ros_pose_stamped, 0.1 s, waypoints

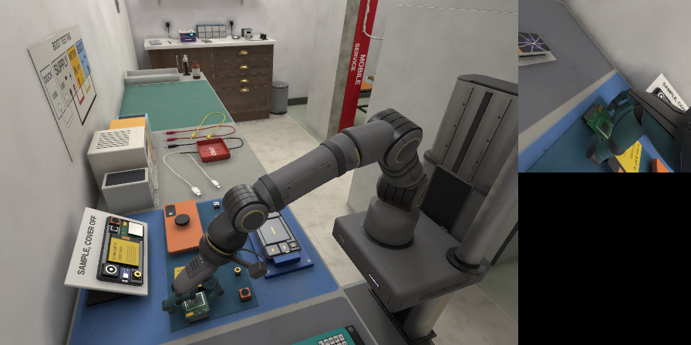R 623 136 7, 0 0 -100, 99 10 0, 31, tips 13 9 91, 13 70 92, 5 37 63. Base. Camera 616 469 503, -27 -80 -54, -95 32 1
pose: {position: {x: 0.6230, y: 0.1362, z: 0.0073}, orientation: {x: -0.671, y: -0.742, z: -0.001, w: 0.001}}
gripper: {position: 0.0311}
thumb: {thumb_x: 0.0132, thumb_y: 0.0094, thumb_z: 0.0912}
index: {index_x: 0.0131, index_y: 0.0696, index_z: 0.0916}
middle: {middle_x: 0.0048, middle_y: 0.0366, middle_z: 0.0626}
base: {forward: 0.0000, left: 0.0000, turn_left: 0.000}

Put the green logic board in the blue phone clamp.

pose: {position: {x: 0.6234, y: 0.1356, z: 0.0079}, orientation: {x: -0.674, y: -0.739, z: -0.003, w: 0.000}}
gripper: {position: 0.0253}
thumb: {thumb_x: 0.0132, thumb_y: 0.0133, thumb_z: 0.0902}
index: {index_x: 0.0131, index_y: 0.0647, index_z: 0.0916}
middle: {middle_x: 0.0048, middle_y: 0.0366, middle_z: 0.0627}
base: {forward: 0.0006, left: -0.0001, turn_left: 0.001}
